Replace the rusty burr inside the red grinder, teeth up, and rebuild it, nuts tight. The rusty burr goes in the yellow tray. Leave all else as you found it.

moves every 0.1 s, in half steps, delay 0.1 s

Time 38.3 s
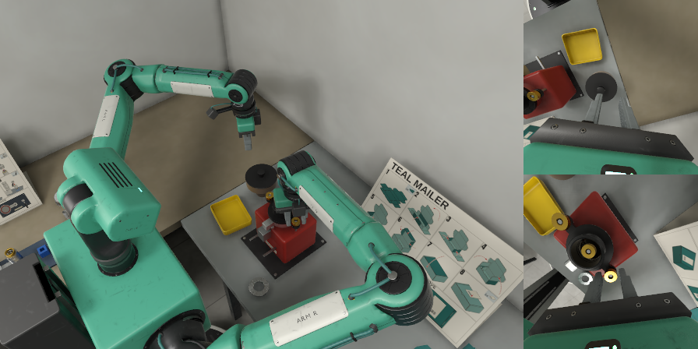C549 R514738418500600500599500512031e551670334 L481729483500600500490500600031e393685511

hold
hold
R500498497500492500500
R500498497500456500500
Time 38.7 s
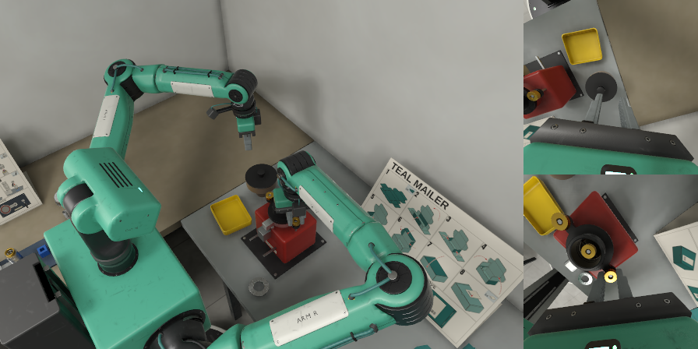C549 R514738418500600500599500513021e551670334 L481729483500600500490500600031e393685511

R500498497500418500500
R499498498501400502500
R499498498501396502500e508524501
R499498498501396502500
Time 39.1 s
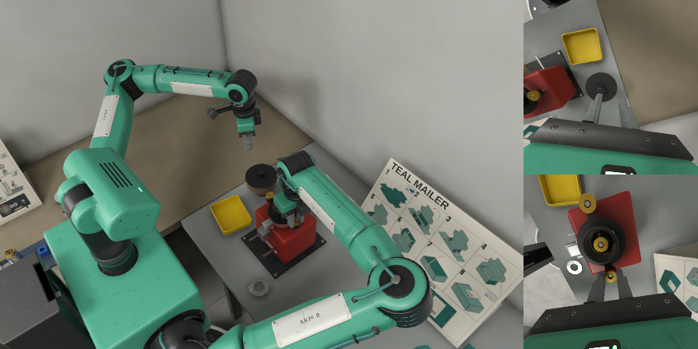C549 R514738418500600500575500567021e553675334 L481729483500600500490500600031e393685511

R499498498500396500500
R500498497500396500500
R499498498501394502500e506520501
R499498498501396502500
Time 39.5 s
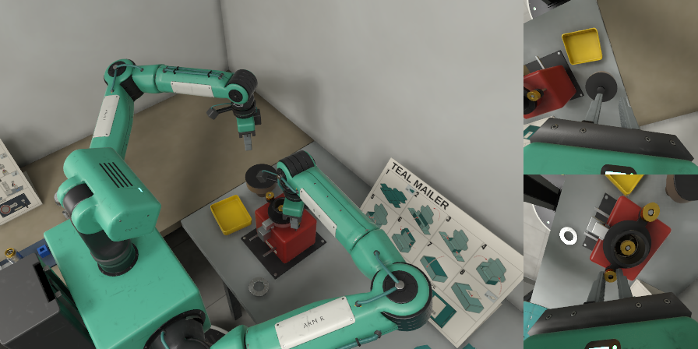C549 R514738418500600500506500600021e555680334 L481729483500600500490500600031e393685511

R499498498500396500500
R499498498500396500500
R499498498500394500500e504520505
R499498498500394500500
